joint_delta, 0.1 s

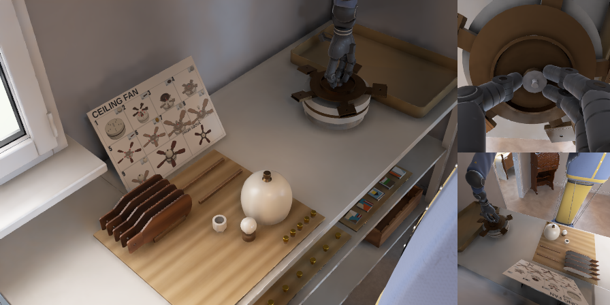R joints 100 56 -129 71 -63 12 -166, 804 -693 944, 0 -3 -100, 5 -100 3, 28, tips 0 -27 177, 15 22 179, -15 24 178. Torso joints 848. Base. Camera -21 677 1996, 53 -53 -66, -72 -69 -3

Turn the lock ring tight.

R500501500501500500500484t500508498i500496498m500496498 B500500500
